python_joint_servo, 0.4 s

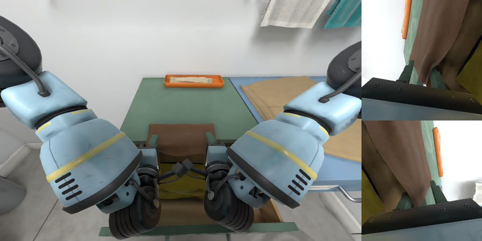R joints 144 11 -133 139 21 -105 52, 488 -96 805, 95 -2 -32, 32 -2 95, 44. L joints 149 4 -136 139 27 -104 60, 478 87 806, 95 2 -33, -33 -1 -95, 40. Torso joints 255. Base. Head 0 45. Camera 241 0 1157, 71 0 -71, 0 -100 0
right.servo_j([2.515, 0.188, -2.326, 2.419, 0.365, -1.835, 0.911])
right.gripper.move(0.044)
left.servo_j([2.599, 0.065, -2.368, 2.427, 0.474, -1.811, 1.042])
left.gripper.move(0.040)
torso.move(0.255)
base.move(0.000, 0.000, 0.000)
head.move(-0.002, 0.785)

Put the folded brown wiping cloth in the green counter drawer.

right.servo_j([2.531, 0.199, -2.311, 2.433, 0.379, -1.834, 0.900])
right.gripper.move(0.032)
left.servo_j([2.614, 0.076, -2.357, 2.431, 0.482, -1.800, 1.029])
left.gripper.move(0.032)
head.move(-0.003, 0.783)
